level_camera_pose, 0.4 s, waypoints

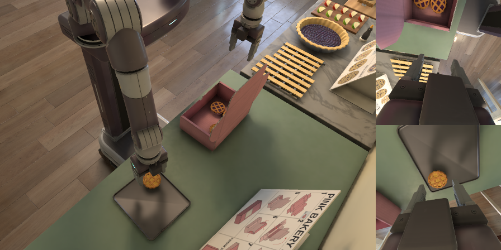R -59 809 392, 0 100 1, -82 1 -57, 69. L 242 675 827, 0 100 1, -77 -1 64, 70. Base. Camera 876, 6 81 58, 100 -7 0
R485702348500600501418501443069 L561669457500600501423499564070 B500500500

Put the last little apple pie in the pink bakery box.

R486713349500600501418501443069
